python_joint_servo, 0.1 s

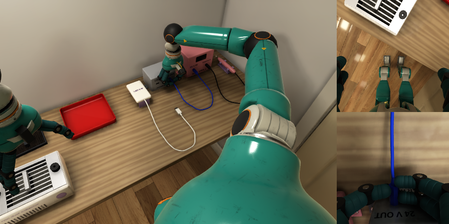R joints 47 90 -31 85 -89 81 126, 465 -534 813, 0 0 -100, 47 88 0, 5, tips 0 -11 128, 12 10 129, -12 13 130. L joints 119 46 -57 100 -74 108 -6, 436 40 1060, 0 0 -100, 0 -100 0, 126, tips 0 75 145, 12 -74 147, -12 -74 147. Torso joints 411. Base. Camera 79 97 1503, 35 -54 -77, -84 -54 0
right.servo_j([0.815, 1.567, -0.536, 1.476, -1.558, 1.411, 2.197])
right.gripper.move(0.005)
right.move_thumb(0.000, -0.011, 0.128)
right.move_index(0.012, 0.010, 0.129)
right.move_middle(-0.012, 0.013, 0.130)
left.servo_j([2.074, 0.807, -1.002, 1.746, -1.296, 1.881, -0.098])
left.gripper.move(0.126)
left.move_thumb(0.000, 0.075, 0.145)
left.move_index(0.012, -0.074, 0.147)
left.move_middle(-0.012, -0.074, 0.147)
torso.move(0.411)
base.move(0.000, 0.000, 0.000)

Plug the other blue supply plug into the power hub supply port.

right.servo_j([0.797, 1.582, -0.529, 1.495, -1.552, 1.396, 2.209])
right.gripper.move(0.000)
right.move_thumb(0.000, 0.005, 0.118)
right.move_index(0.012, -0.002, 0.122)
right.move_middle(-0.012, -0.002, 0.122)
left.servo_j([2.074, 0.806, -1.002, 1.745, -1.297, 1.881, -0.098])
